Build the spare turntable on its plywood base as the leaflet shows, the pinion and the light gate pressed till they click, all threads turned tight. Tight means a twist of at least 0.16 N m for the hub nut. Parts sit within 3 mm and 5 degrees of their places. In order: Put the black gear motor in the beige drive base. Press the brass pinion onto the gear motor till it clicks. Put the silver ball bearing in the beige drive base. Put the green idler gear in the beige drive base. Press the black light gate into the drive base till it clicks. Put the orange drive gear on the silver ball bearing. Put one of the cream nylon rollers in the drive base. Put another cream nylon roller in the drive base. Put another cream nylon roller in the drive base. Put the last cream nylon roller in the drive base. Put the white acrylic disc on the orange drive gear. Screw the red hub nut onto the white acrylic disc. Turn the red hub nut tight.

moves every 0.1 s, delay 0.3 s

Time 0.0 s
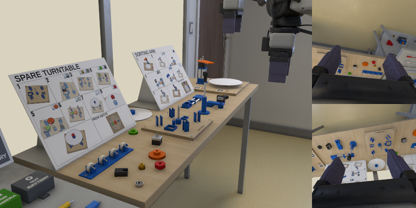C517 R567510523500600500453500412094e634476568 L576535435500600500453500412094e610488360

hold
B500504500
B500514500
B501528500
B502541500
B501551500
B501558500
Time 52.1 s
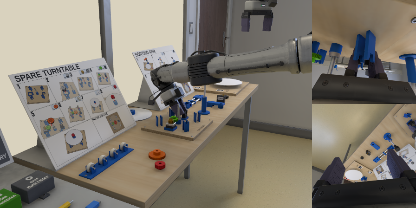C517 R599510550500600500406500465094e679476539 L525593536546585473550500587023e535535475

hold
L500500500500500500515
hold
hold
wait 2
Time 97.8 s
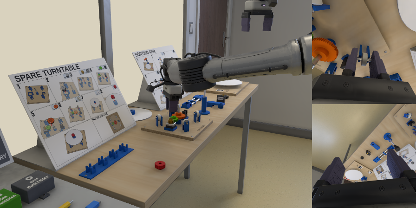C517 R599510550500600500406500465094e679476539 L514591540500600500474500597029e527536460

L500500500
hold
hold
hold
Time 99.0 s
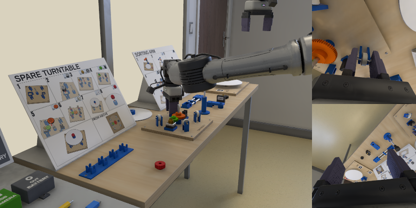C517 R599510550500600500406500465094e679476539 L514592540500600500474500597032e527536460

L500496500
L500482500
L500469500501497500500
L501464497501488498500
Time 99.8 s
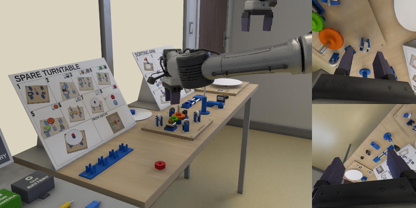C517 R599510550500600500406500465094e679476539 L514579540502600501463500593046e525532459

L503495492504468496500e494498483
L503496493505468497500
L502497493505468497500
L502498493505468497500
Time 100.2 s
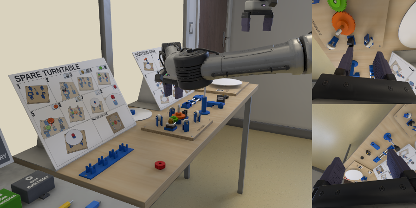C517 R599510550500600500406500465094e679476539 L516574537506600507426500567046e523531453

L502498493505468498500
L501499492505468499500
L501499493506468500500
L501499492506468500500
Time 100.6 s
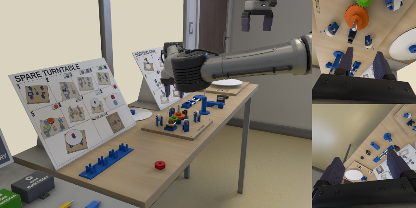C517 R599510550500600500406500465094e679476539 L517573534504598518403500525046e520531445

L501499492505468501500
L501499492505468501500e498497490
L500498492505468502500e498496491
L500498491505468503500
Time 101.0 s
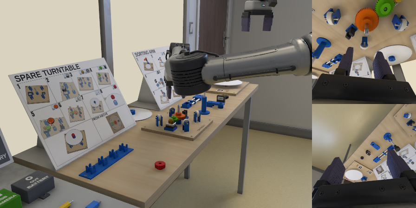C517 R599510550500600500406500465094e679476539 L517572530494597525402500479046e519531437

L500499492504469503500
L500499493503475503500
L500499495502482502500
L500499498501491501500
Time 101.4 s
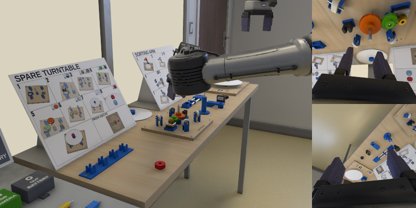C517 R599510550500600500406500465094e679476539 L517572527478594526423500437046e518530434

hold
L500500500
hold
hold
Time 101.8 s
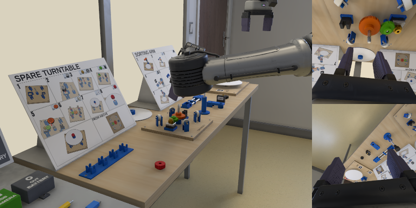C517 R599510550500600500406500465094e679476539 L517571525471593523439500421046e518531434

L499500498 B500500499
L498500496500499500500 B500500497
L496500494 B500500494
L495500492500499500500 B500500492
L495500490500498500500 B500500490
L494500487500497500500 B500500489
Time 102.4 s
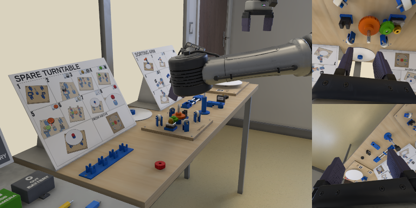C517 R599510550500600500406500465094e679476539 L517571525471593523439500421046e518531433

L492500485500497500500 B500500487
L490501483500497500500 B500500485
L490500482500497500500 B500500483
L490500481500497500500 B500500482
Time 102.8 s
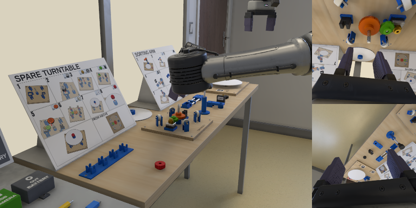C517 R603510552500600500405500468094e682476538 L517571525470593523439500421046e518530433

L488500479500496500500 B500500481
L487500477500495500500 B500500480
L487500476500496500500 B500500478
L487500475500496500500 B500500477
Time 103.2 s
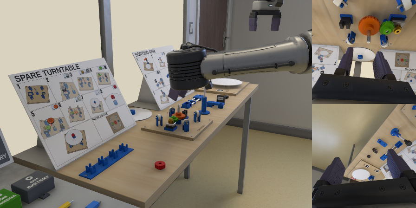C517 R609510555500600500404500473094e687476538 L517571525470593523438500421046e517528433

L486500475500495500500 B500500476
L486500474500495500500 B500500476
L486500473500495500500 B500500476
L486500473500495500500 B500500476
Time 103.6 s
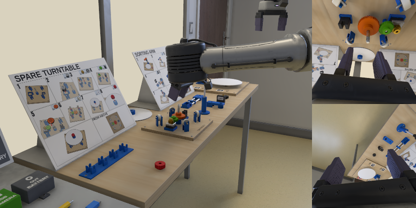C517 R617510559500600500402500480094e694476536 L517572524470593523438500421046e516524433

L485500474500495500500 B500500475
L485500474500495500500 B500500475
L486500474500495500500 B500500476
L487500474500495500500 B500500477
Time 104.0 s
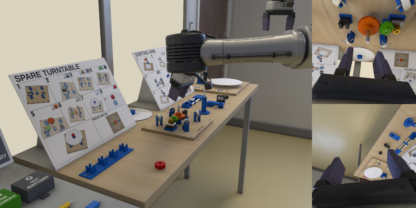C517 R626510562500600500401500487094e701476534 L517571524470593523439500421046e515518434

L487500475500496500500 B500500477
L487500476499496500500 B500500478
L487500478500496499500 B500500479
L488500479500496499500 B500500480
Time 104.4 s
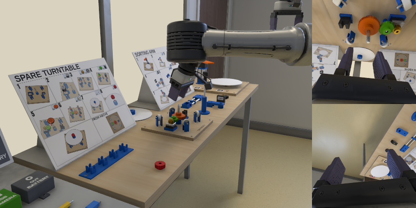C517 R635510565500600500400500494094e708476532 L517572524470593523439500421046e516512435

L489500480500496500500 B500500482
L491500482500497500500e503493486 B500500484
L491500483500497500500e503494487 B500500485
L492500485500497500500e502495487 B500500486
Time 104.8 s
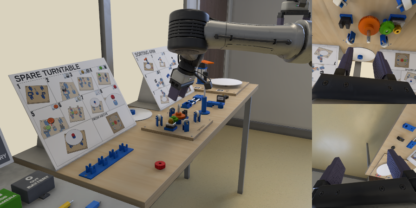C517 R644510567500600500400500500094e714476529 L517571525471593523438500421046e517506436

L493500488e502493491 B500500488
L494499490500498500500e502493493 B500500490
L495500492e501497493 B500500492
L497500494500499500500e501498495 B500500494
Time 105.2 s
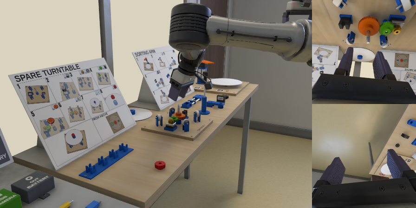C517 R649510568500600500400500504094e718476527 L517571525471593523439500421046e518503437

L498500496
B500500499
hold
hold
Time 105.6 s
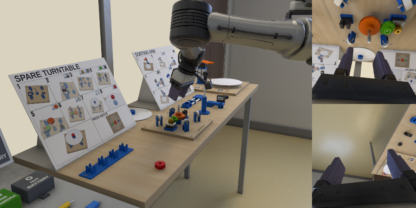C517 R652510568500600500400500507094e721476526 L517572525471593523438500421046e518501438

L489503508
L477506516
L466508523
L461508527
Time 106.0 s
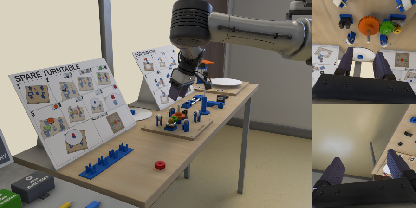C517 R652510568500600500400500507094e721476525 L517572525471593523438500421046e519500438

L459509528
L459510528
L459510529
L458510529
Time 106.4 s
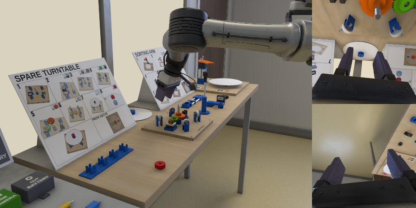C517 R652510568500600500400500507094e721476525 L502575535471593523438500421046e517505445

L460512527
L463514526
L467518524
L470521521
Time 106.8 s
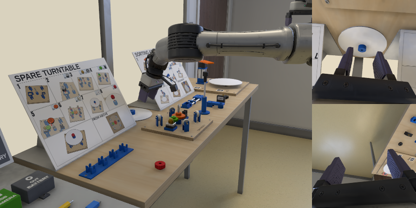C517 R652510568500600500400500507094e721476525 L485580547471593523438500421046e517514458

L477521516
L484519511
L492511506
L497504502
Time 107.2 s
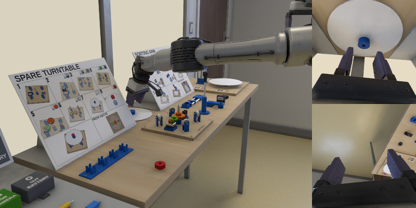C517 R652510568500600500400500507094e721476525 L471588557471593523438500421046e521525474

hold
hold
L500506501
L500513501
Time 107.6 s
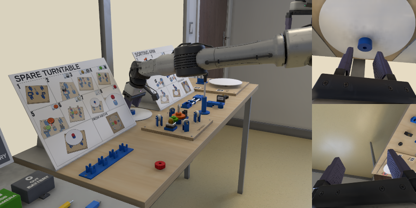C517 R652510568500600500400500507094e721476525 L469592559471593523438500421046e524530481

L500515501
L500512501
L500507500
hold
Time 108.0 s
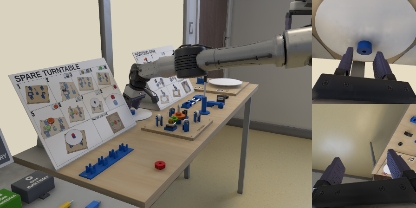C517 R652510568500600500400500507094e721476525 L468595559471593523438500421046e525531482

hold
hold
L500500500500500500472
hold
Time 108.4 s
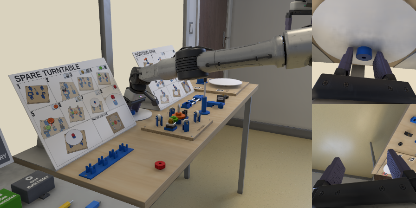C517 R652510568500600500400500507094e721476525 L468598559471593523438500421046e526533483

hold
hold
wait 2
L500492500
L500478501
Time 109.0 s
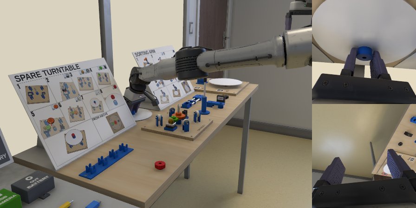C517 R652510568500600500400500507094e721476525 L468598560471593523438500421031e526533483

L500465500
L500457500
L505456497
L514458493
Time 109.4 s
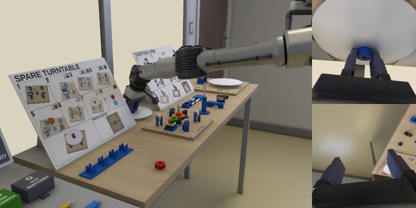C517 R653510568500600500400500507094e721476525 L469594560471593523438500421031e525531482

L525466487
L536480480
L544492475
L547498472
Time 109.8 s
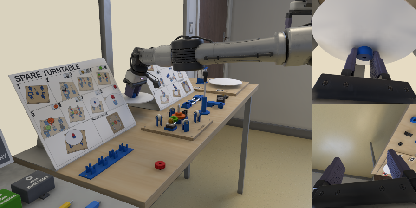C517 R652510568500600500400500507094e721476525 L471576558470593523438500421031e521523475

L546500472e497481465
L543501471e498485468
L539501470e500486471
L536500470e502482473
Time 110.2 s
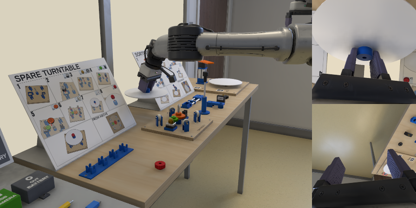C517 R652510568500600500400500507094e721476525 L488570548470592523438500421031e517513458

L535502469e503483474
L534501468e504485476
L529503473e504487481
L522510479e503492488
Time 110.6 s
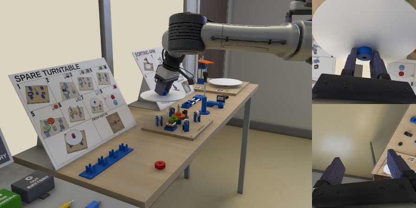C517 R652510568500600500400500507094e721476525 L504570535470592524438500421031e517506445

L513509488e501499493
L506504495e500501497
L501501499e500499500
hold
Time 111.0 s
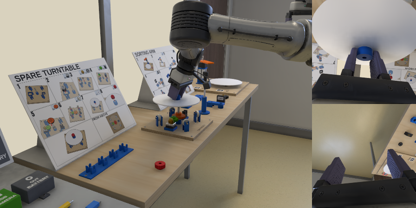C517 R652510568500600500400500507094e721477525 L516572524470593523438500421031e519501437

hold
hold
L500501500
L500503500
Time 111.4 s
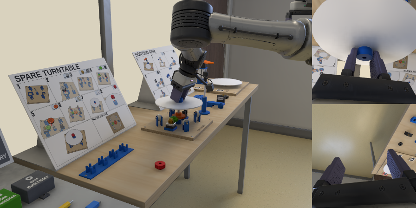C517 R652510568500600500400500507094e721476525 L518573522471593523438500421031e519501436

L500505500
L500506501
L500506501
L500504500
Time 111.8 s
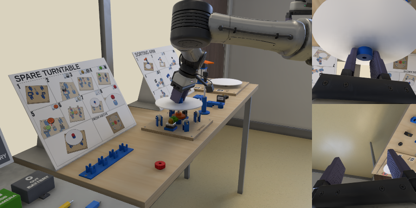C517 R652510568500600500400500507094e721476525 L518574522471593523438500421031e519501436

hold
hold
hold
L499507500
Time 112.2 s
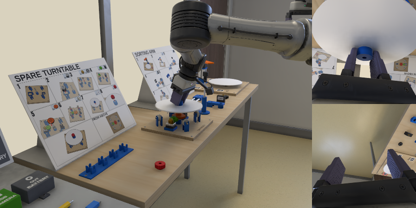C517 R652510568500600500400500507094e721476525 L518576522471593523438500421031e518502437

L499514500
L500517500
L501516500500499501500
L500509500
L500502500500500500500
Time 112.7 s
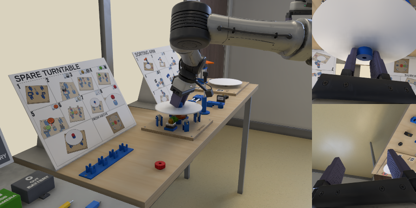C517 R652510568500600500400500507094e721476525 L518579522471593523438500421031e518502438

L500500500
hold
hold
L500500500500500500512
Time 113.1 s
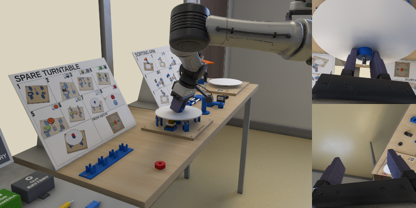C517 R652510568500600500400500507094e721476525 L518583522470592523439500421031e518503440

hold
hold
hold
hold
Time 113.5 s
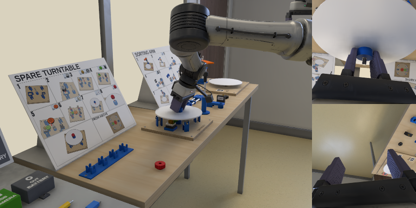C517 R652510568500600500400500507094e721476525 L518583522470592523439500421031e518503440

hold
L500498500
L500486499
L499473495499500499500
L496474479498499498500
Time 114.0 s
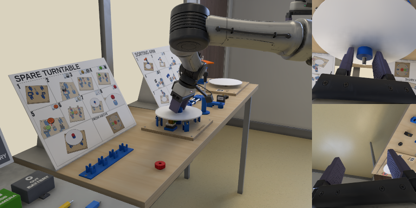C517 R652510568500600500400500507094e721476525 L518583522470593523439500421043e518503440

L492482461497498496500e510481463
L490492450496497495500
L489498447496497494500
L489500447496498494500
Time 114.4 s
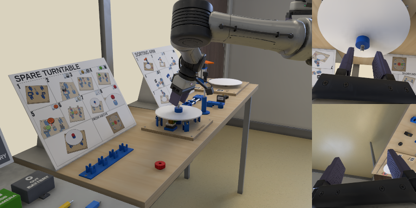C517 R652510568500600500400500507094e721476525 L517575519471593522439500421043e519499434

L489500448496498494500
L490501447496497494500e520483466
L490501446496497494500e521486467
L490500447496497494500e521489469
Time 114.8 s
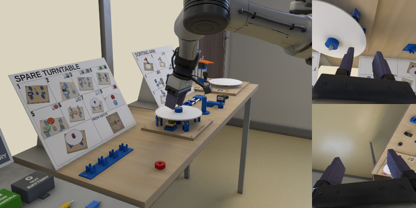C517 R652510568500600500400500507094e721476525 L512573497478596516442500419043e525490418

L489500447496497494500e520491473
L489500447496498494500e520493474
L489500447496498494500e520494475
L490501448496497494500e518498478
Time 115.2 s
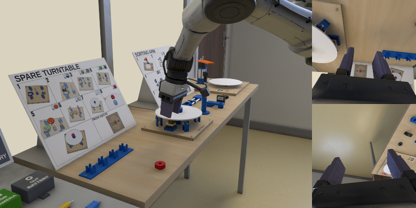C517 R652510568500600500400500507094e721476525 L507573475486599509445500416043e534484404

L490505450497497495500
L492515457497498496500
L494525467497498496500
L496533481
